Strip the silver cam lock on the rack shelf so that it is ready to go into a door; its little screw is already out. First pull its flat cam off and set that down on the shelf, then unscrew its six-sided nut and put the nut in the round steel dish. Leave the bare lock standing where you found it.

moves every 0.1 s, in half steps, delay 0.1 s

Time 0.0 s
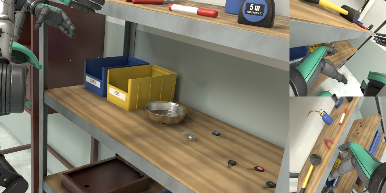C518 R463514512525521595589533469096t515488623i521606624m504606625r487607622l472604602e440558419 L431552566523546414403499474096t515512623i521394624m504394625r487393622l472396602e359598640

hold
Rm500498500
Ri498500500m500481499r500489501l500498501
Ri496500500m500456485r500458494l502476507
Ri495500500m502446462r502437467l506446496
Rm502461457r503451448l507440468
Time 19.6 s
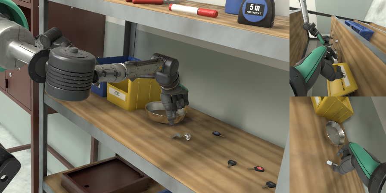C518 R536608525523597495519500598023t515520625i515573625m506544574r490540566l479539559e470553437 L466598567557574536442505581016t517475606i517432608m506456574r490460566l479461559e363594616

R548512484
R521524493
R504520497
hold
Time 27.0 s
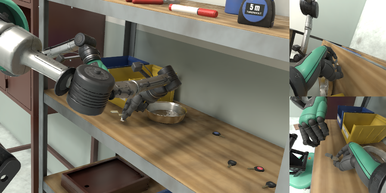C518 R496616544451587490481500598002t515536624i516562625m507545563r490542556l478542551e477568458 L475607548538592501483506598016t517475606i517432608m506456574r490460566l479461559e383593601

R500506500
R498506500
R498504500
hold
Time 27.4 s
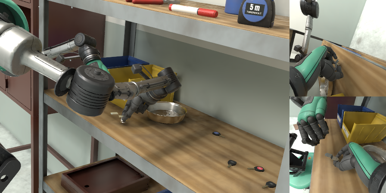C518 R496617544451587490481500598002t515536624i516562625m507545563r490542556l478542551e477569459 L475607548538592501483506598016t517475606i517432608m506456574r490460566l479461559e383593601

R500502500
hold
R500502500
hold
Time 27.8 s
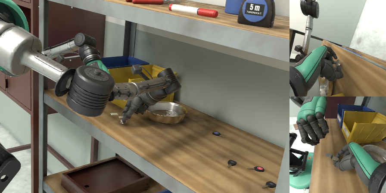C518 R496618544451587490481500598002t515536624i516562625m507545563r490542556l478542551e477569459 L475607548538592501483506598016t517475606i517432608m506456574r490460566l479461559e383593601

hold
R500500500
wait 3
R498502500
R498506500
R500506500
R500504500
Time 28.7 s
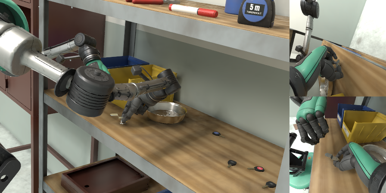C518 R496619544451587490481500598002t515536624i516562625m507545563r490542556l478542551e477569459 L475607548538592501483506598016t517475606i517432608m506456574r490460566l479461559e383593601

R500504500
hold
R500502498
hold
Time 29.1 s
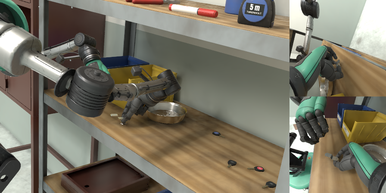C518 R496619544451587490481500598002t516536624i516562625m507545563r490542556l478542551e477569459 L475607548538592501483506598016t517475606i517432608m506456574r490460566l479461559e383593601

hold
R500502500
hold
hold
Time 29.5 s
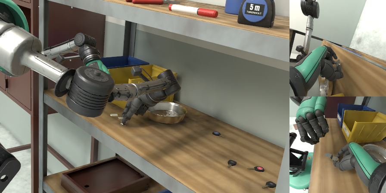C518 R496619544451587490481500598002t516536624i516562625m507545563r490542556l478542551e477569459 L475607548538592501483506598016t517475606i517432608m506456574r490460566l479461559e383593601

hold
Rt500505499i501495499
Rt499500500i500499500
Rt500499500i500501500
Rt500499500i500502500
